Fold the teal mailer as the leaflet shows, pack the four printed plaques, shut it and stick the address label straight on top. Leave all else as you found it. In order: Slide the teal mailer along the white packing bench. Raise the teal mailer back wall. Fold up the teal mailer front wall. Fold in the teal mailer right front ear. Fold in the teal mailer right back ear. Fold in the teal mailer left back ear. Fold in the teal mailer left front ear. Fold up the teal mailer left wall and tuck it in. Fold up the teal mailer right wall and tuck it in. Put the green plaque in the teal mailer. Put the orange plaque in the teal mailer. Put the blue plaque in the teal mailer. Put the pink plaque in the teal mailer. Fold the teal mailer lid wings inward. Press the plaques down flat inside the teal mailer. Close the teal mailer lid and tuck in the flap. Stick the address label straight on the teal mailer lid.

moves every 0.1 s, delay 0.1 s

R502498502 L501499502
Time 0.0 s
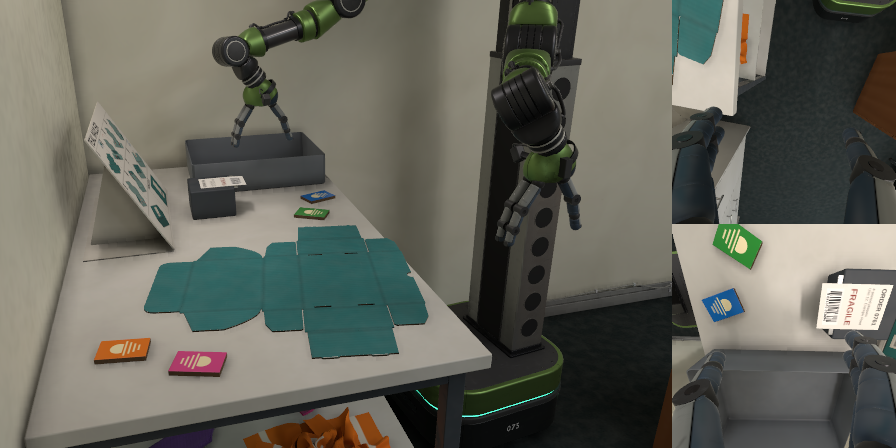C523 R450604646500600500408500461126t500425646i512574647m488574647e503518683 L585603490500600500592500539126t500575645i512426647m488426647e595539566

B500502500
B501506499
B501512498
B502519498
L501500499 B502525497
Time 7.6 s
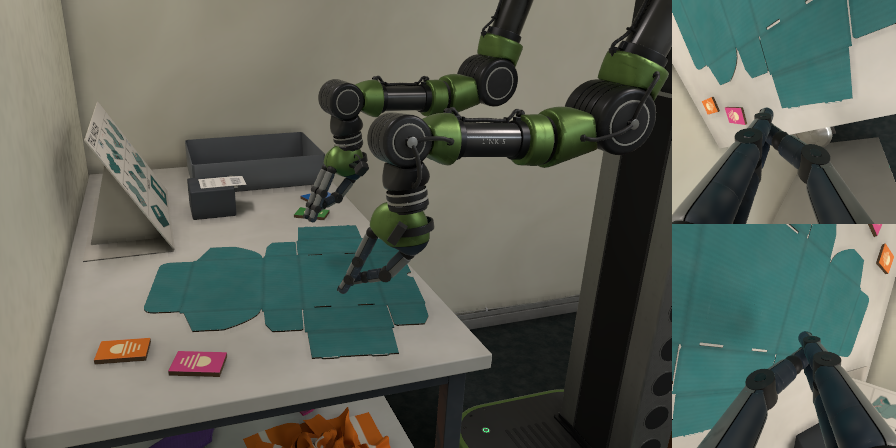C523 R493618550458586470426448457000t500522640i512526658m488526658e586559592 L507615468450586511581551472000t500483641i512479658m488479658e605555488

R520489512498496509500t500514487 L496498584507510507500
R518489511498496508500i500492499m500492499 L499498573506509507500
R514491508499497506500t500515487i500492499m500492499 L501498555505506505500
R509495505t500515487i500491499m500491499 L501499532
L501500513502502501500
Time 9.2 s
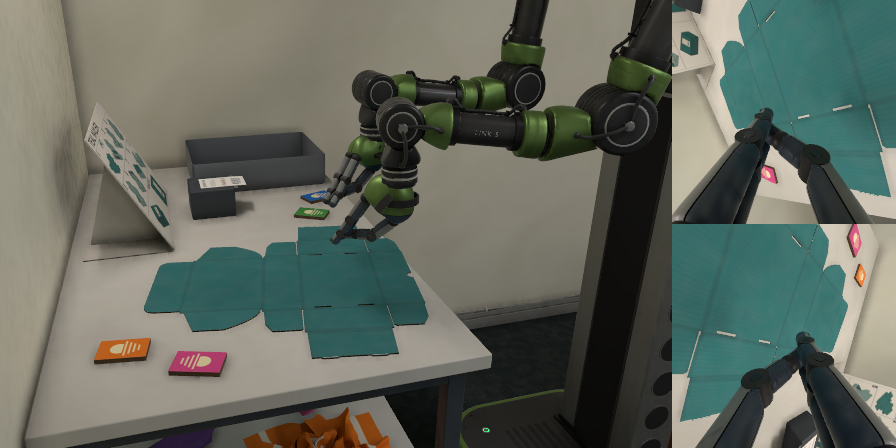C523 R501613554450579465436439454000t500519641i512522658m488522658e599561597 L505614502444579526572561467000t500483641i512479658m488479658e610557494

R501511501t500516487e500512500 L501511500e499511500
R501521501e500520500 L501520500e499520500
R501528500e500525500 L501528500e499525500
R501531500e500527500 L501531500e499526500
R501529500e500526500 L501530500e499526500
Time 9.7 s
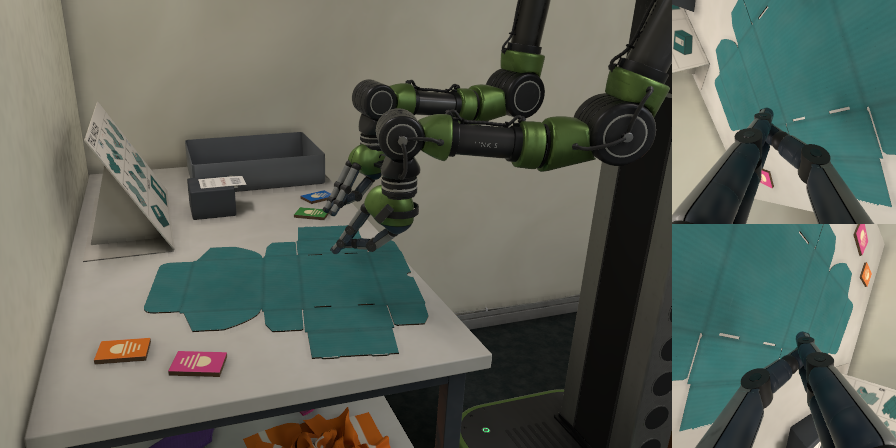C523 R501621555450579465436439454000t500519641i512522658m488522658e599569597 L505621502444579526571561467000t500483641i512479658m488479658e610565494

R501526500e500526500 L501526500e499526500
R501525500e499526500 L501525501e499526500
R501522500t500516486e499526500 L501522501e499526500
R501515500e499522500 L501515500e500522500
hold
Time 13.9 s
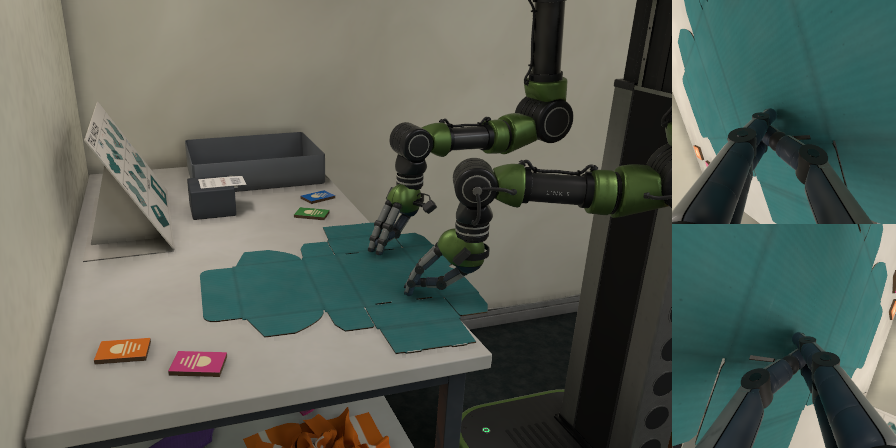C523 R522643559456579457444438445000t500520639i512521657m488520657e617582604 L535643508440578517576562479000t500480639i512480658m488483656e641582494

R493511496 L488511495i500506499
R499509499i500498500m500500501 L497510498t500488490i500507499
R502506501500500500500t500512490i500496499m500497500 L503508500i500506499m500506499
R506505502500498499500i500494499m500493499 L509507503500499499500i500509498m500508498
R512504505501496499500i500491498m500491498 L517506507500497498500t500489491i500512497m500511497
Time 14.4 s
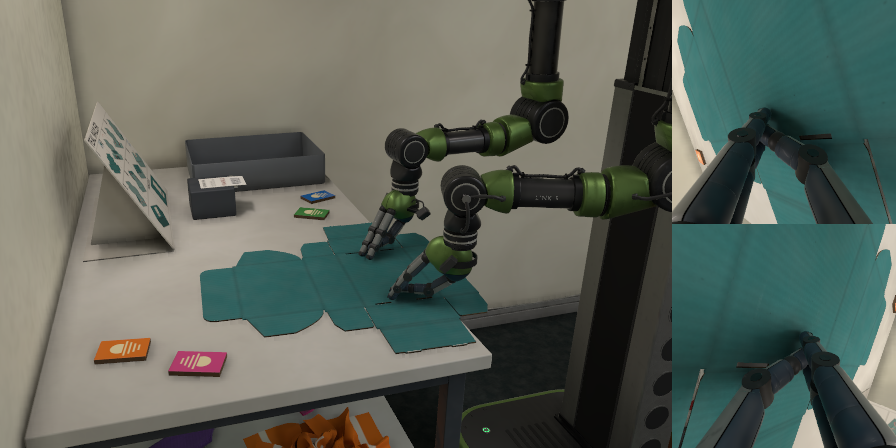C523 R521645558454578457443437447000t500522638i512526658m488527658e616582604 L533645507439577518574563478000t500478638i512476658m488477657e639582495

R518503507501495499500i500486497m500488497 L526506510500496498500t500489492i500513497m500514497
R523503509501495499500t500510492i500482496m500483496 L532505511500496498500i500516496m500517496
R520503509501496499500i500480495m500481495 L529505510499497498500i500519495
R514503506i500480495m500480495 L520505506i500521494m500521494
Ri500479495m500479495 Li500519495m500519495
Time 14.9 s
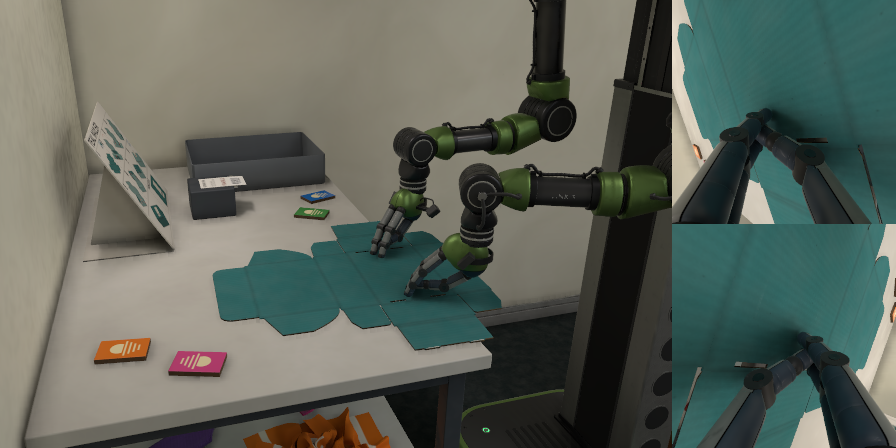C523 R527645560457578454447437444000t500523638i512523656m488522656e622581606 L541645511438577514575564482000t500477638i512479656m488479656e647582493

R503504502t500509493i500479495m500479495 Lt500491493i500519495m500520495
Ri500478494m500478494 Li500520495m500521495
Ri500476494m500476494 Li500521494m500522494
R503503502i500475493m500475493 L505504499i500523494m500523494
R506497502501501499500i500474493m500474493 L504497498500500498500i500524493m500524493
R511491501501503499500i500473492m500474492 L502489494500501499500i500525493m500525492
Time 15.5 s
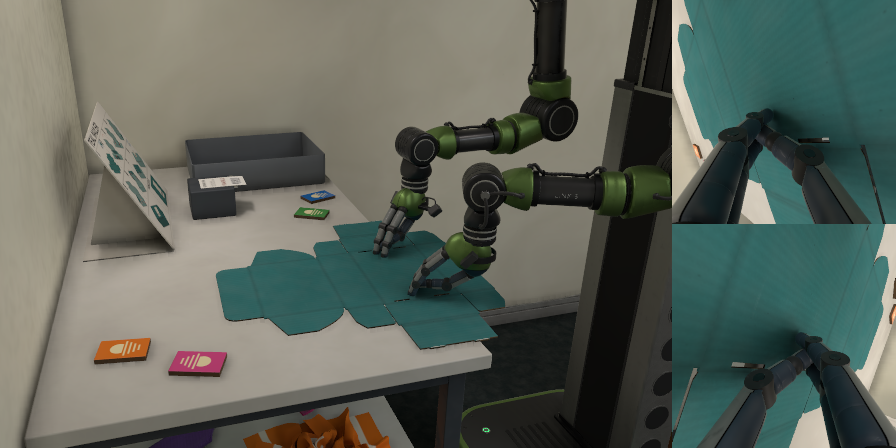C523 R527645560457578454447437443000t500523638i512520656m488520655e623581606 L542645511438577515575563482000t500477638i512480655m488480656e648582493

R526488496501507499500i500481495m500481495 L494481482502505502500t500490493i500520495m500520494
R541488490501511499500i500495499m500495499 L484475470503509506500i500505499m500505499
R557492485500515499500t500511491i500499500m500499500 L476473456505514510500t500489491i500501500m500501500
R566496483500517500500i500498501m500499501 L470475446505518513500i500501500m500501500
R569499482499518500500t500510491i500497501 L467478441506519515500i500503500m500503500
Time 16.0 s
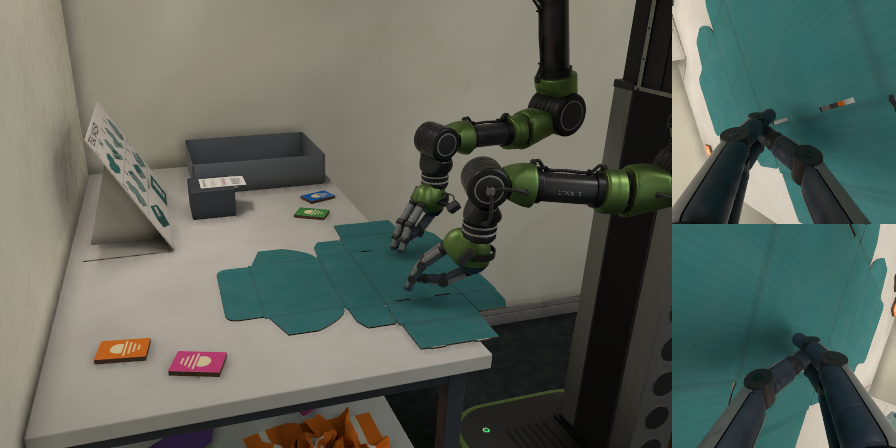C523 R542641557451579462438438451000t500523638i512520655m488519655e632578617 L536636500436572526568569476000t500477638i512481655m488481655e645582495

R566502483499518500500i500495500m500496500 L464481440506520515500
R553506487499515499500i500493498 L460489442508521515500
R538510491499510499500t500510492i500493498 L455498446509522515500m500505499
R521513494499505499500i500495499m500496499 L454506452510521515500t500491493i500505499
R510515497i500496499 L454511458511520514500
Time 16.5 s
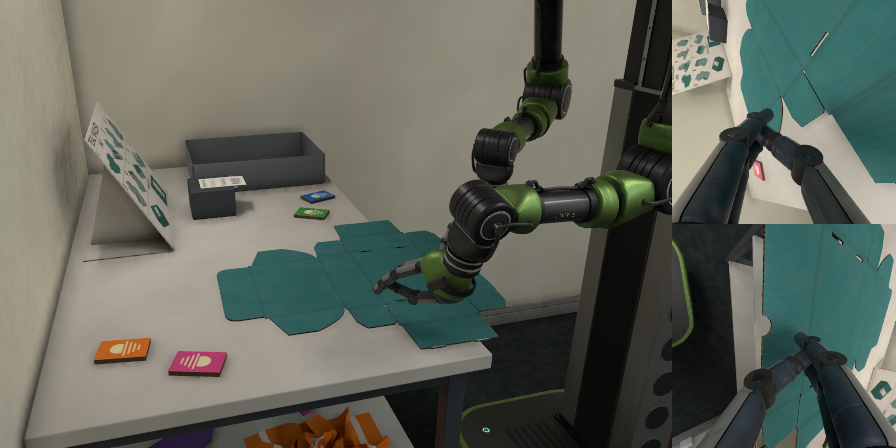C523 R565643551444578473429438466000t500523638i512520656m488521656e627574633 L518631477435552555542585469000t500476638i512480656m488480655e622580486

R504514499t500509493m500496498 L460513467510518512500
R502512500t500509493 L468512478508514510500i500505499m500505499
R502511500500500500500i500495498 L476511487506510507500t500491493i500505498
R502510500m500495499 L479510492505508506500m500505498
R501509501 L481509497505507505500t500491494
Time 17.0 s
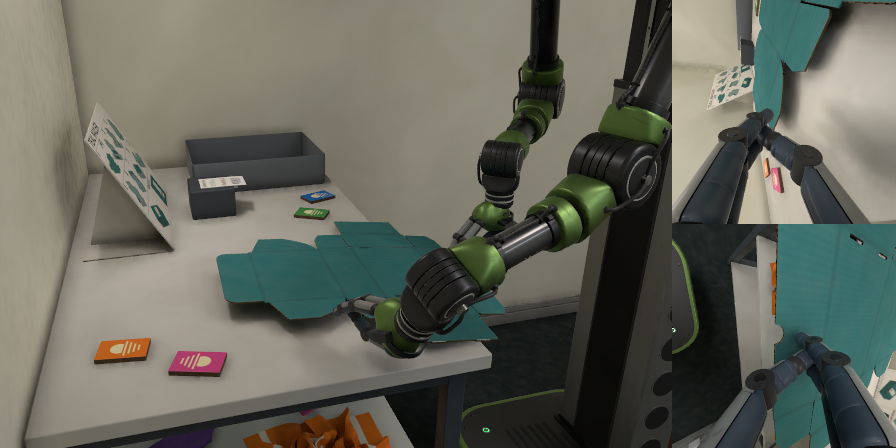C523 R566649550444579474429438467000t500525638i512521655m488521655e626575633 L503636465443533575520594474000t500476638i512480655m488480655e598569469

R500508500t500508494 L482510506505506504500
R500507500m500495499 L485508518503504502500t500492494i500505500m500505499
L487505530502502501500t500493493m500505500
R501500501 L489503539i500506500
R502495501m500494498 L490500542
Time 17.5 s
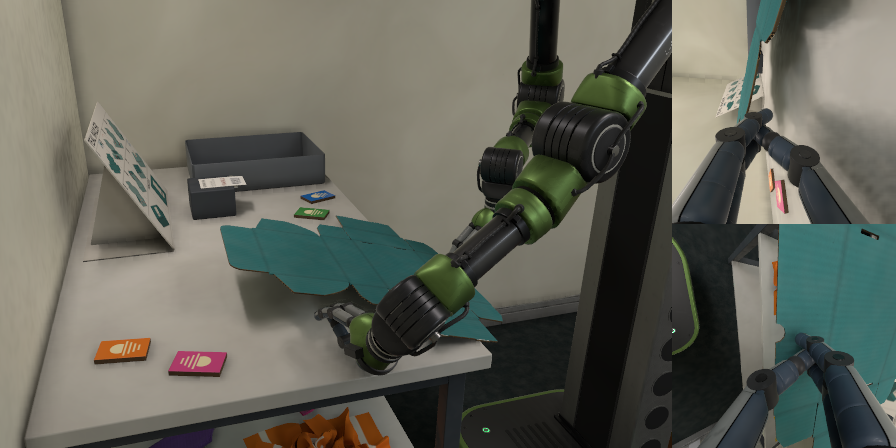C523 R566652550444579474429438467000t500525638i512521655m488521655e626575632 L495639471447525581514597479000t500475638i512479655m488479655e585559466

R500488501t500508495 L492499536
R497480501499499501500m500495499 L495499525
R486473501499497502500t500507494 L497500513t500491494i500505499
R471470503498493505500 Lm500505499
R455475504497490506500m500494500 Li500505498
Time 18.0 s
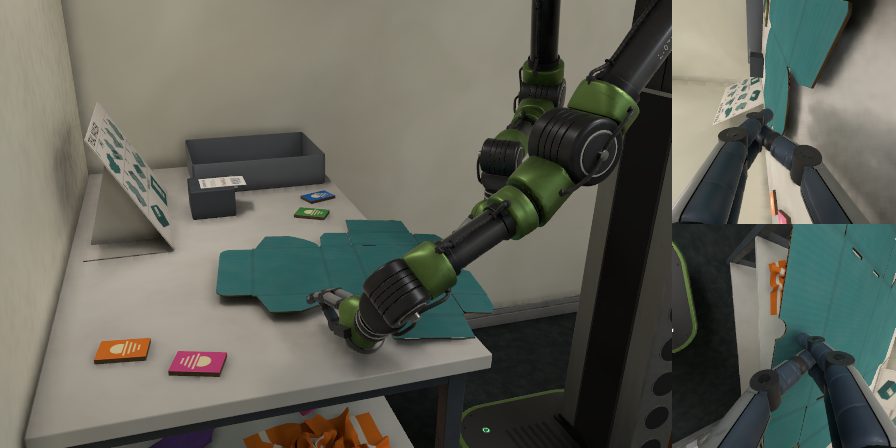C523 R564644551444578472430437466000t500526638i512522655m488522654e629574632 L492639483447525581514597479000t500476638i512479655m488480655e586562471

R444485504496488508500 Lm500505500
R444499503496490507500m500494500 Li500506499
R451512499497493505500
R465519497i500494500 L502498501i500506500
R481521497t500507495m500494499 L503497503500501500500i500506500m500507499
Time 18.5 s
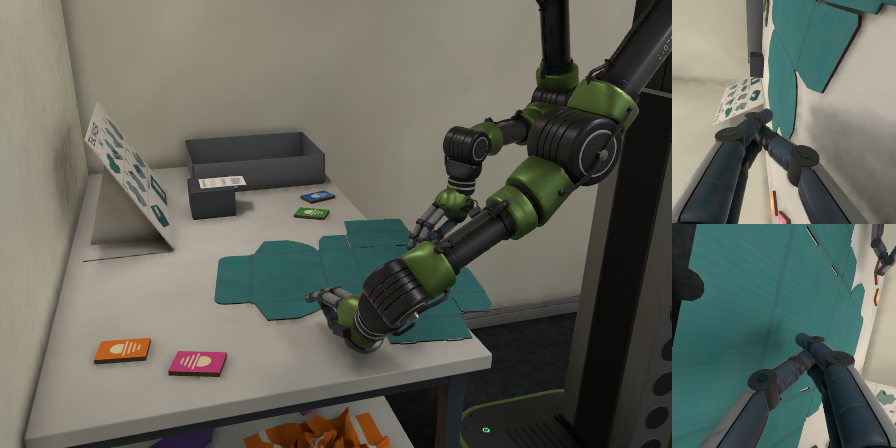C523 R542642551442571459441430460000t500525638i512522655m488522655e631578618 L492639483447525581514597479000t500475638i512479655m488478656e587563472

R492518499 L507492508502504501500i500506500m500506498
R499513500500500501500 L514484516505509503500t500492494
R501509501i500493499m500493498 L523479524506515504500m500506498
Rt500507495i500491498m500491498 L531479531506521504500m500506499
Ri500488498m500489498 L537485535503527502500i500507498
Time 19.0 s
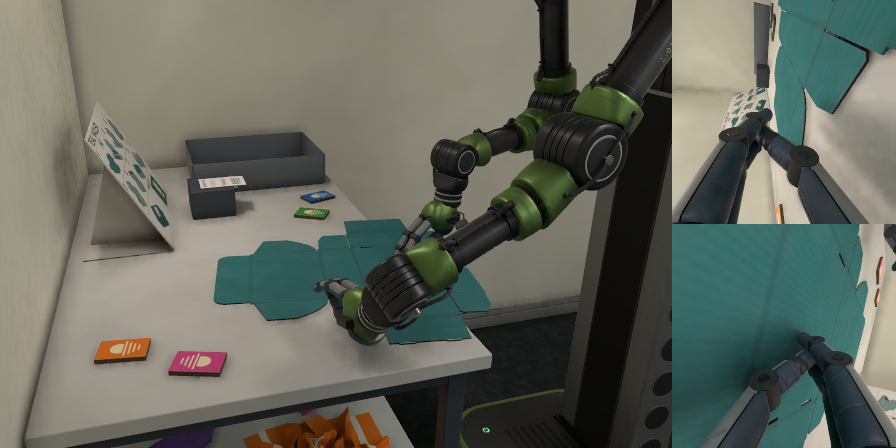C523 R538646550441569458443428461000t500527637i512524656m488524655e630578616 L498634489456520588509598482000t500475639i512478656m488479655e591566474

R501507501i500486497m500487498 L541492536498531500500m500506500
R501507501i500485497m500485497 L541500536491531498500m500506500
Ri500483497m500484497 L536507535483528497500i500506499m500506500
Ri500482496m500482496 L531510532476520496500
Ri500481496m500481496 L526509528471511494500i500506500
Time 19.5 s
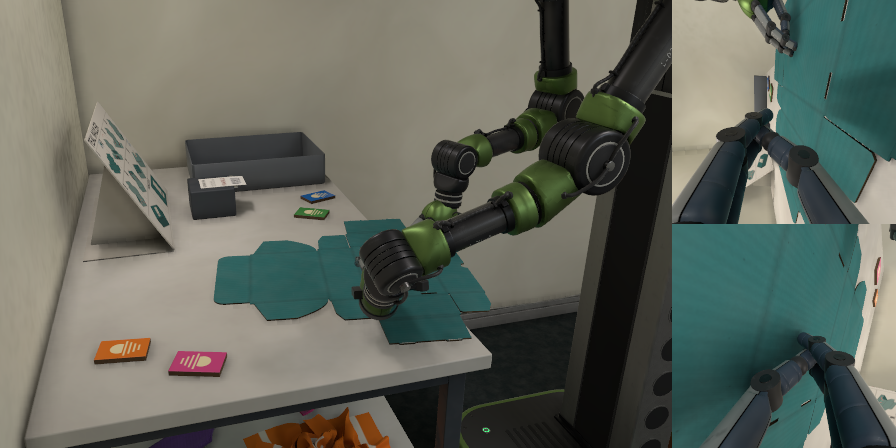C523 R538646550440568458444427461000t500527638i512523655m488523655e630578616 L515633504496531595501595469000t500475639i512479655m488478656e596570482

Ri500479495m500480496 L524505523470502493500
Ri500478495m500477499 L521501517471496492500t500492495i500506500
Ri500476494m500474498 L516499512477494493500m500507498
Rt500507495i500475493m500474496 L510499507485495495500t500492494m500507499
Ri500475494m500477492 L505500504492497497500i500511498
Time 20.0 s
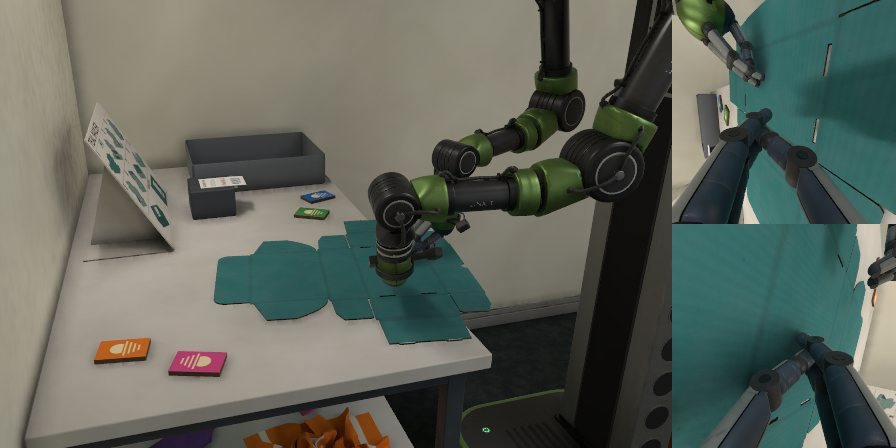C523 R538646550440568458444427461000t500525639i512522655m488524658e630578616 L525635512502566575509575434000t500474639i512478656m488479656e607576491

Rt500509494i500476494m500476492 Li500507499
Rt500509495i500475497m500472490 Li500507499m500507500
Rm500468489
Rt500508494i500476496m500474492 Li500507498m500512498
Rt500507494i500475495m500474496 Li500507499m500508499
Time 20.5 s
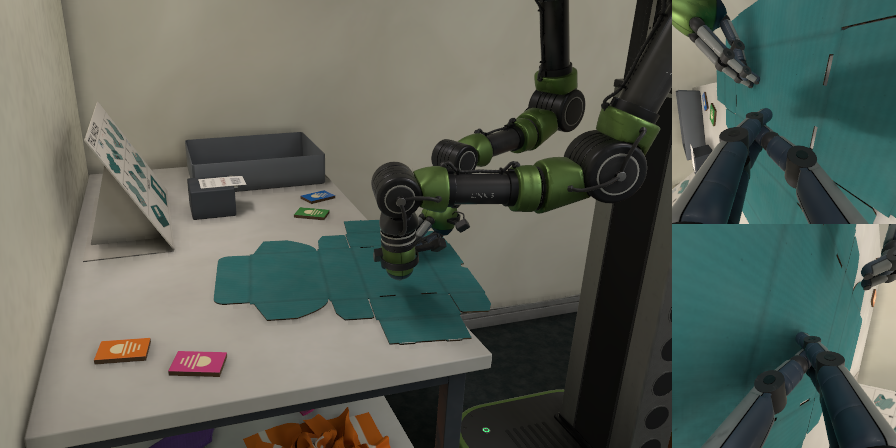C523 R538646550440568458444427461000t500525640i512522657m488521656e630578616 L525636513502569572512571431000t500475639i512478656m488478657e608577492

Ri500475495 Lt500492494m500509498
Rt500508495m500474496 Li500506500m500506498
Ri500474491 L498500500m500510497
Ri500472490m500472494 L498501500i500507500m500506499
Ri500470494 Li500511498m500506500
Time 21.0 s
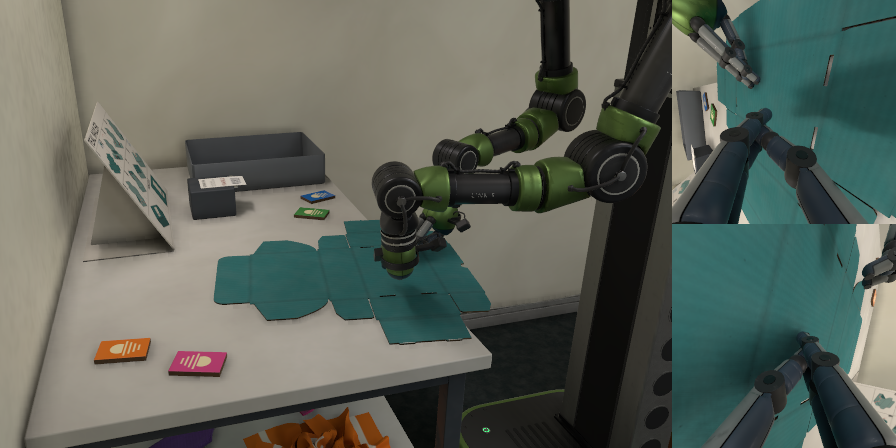C523 R538646551440568458444427461000t500524641i512522657m488522658e630578616 L525635513502569572512571431000t500475639i512477657m488479655e607576492

Rm500472490 L499501500i500508499
Rt500509494m500471489 Li500509498m500507500
Rt500509494i500472494m500473490 Li500507498m500511499
Ri500470493m500473491 Lt500492494i500510497m500507499
Ri500470489m500474492 L501500500500498500500i500506499m500509498
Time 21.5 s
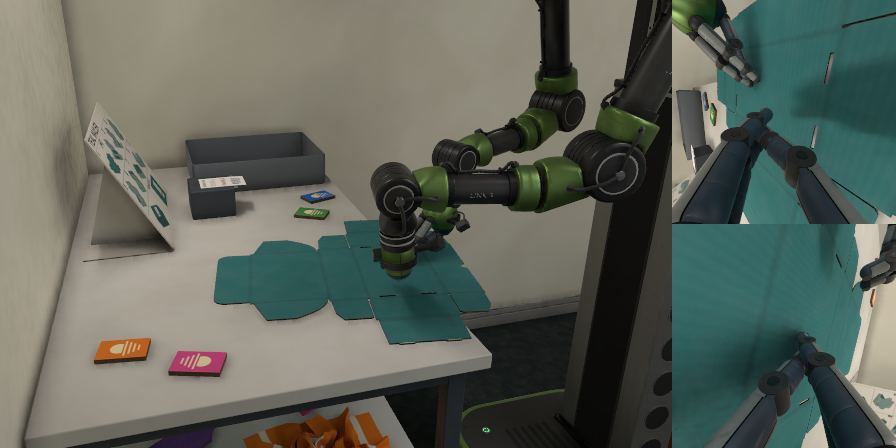C523 R538646550440568458444427461000t500524642i512522658m488520656e630578616 L525636513502569572512571431000t500475640i512479656m488478657e607576492

Ri500469488m500475493 L504502501498490500500m500508498
Ri500471489m500476496 L509504502496480500500t500492495i500506500m500510498
Ri500469489m500477497 L514506504494469501500t500492495i500507500m500507499
Ri500470491m500478497 L518507506492462501500i500507500
Ri500470494m500478496 L520509507491458501500t500493494i500511499
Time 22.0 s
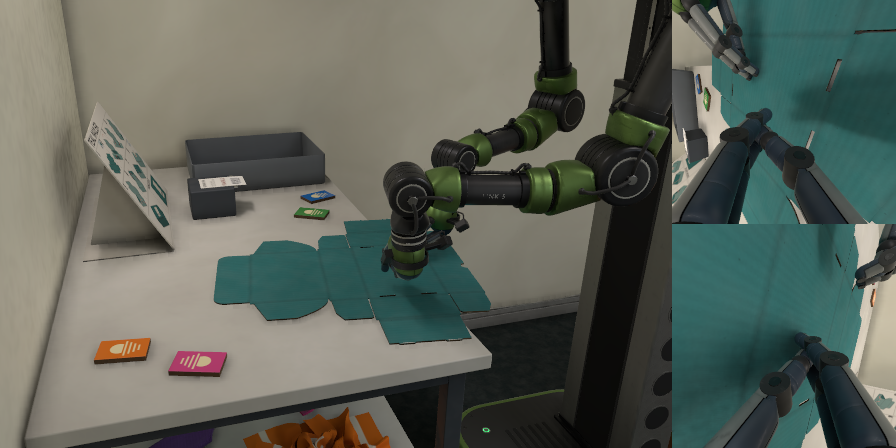C523 R538646550440568458444427461000t500525641i512520656m488522657e630578616 L528637513483573567529568433000t500474640i512477657m488478656e620580494

R502509501i500471495m500478496 L519510507491458501500t500494495i500509499m500507500
Ri500471494m500475495 L516512505493464501500i500508499
Rm500474495 L511514503495473501500t500493495
Rt500509494i500469492m500472494 L505517501497484501500i500508498m500508499
Rt500509494i500469489m500472490 L502518501
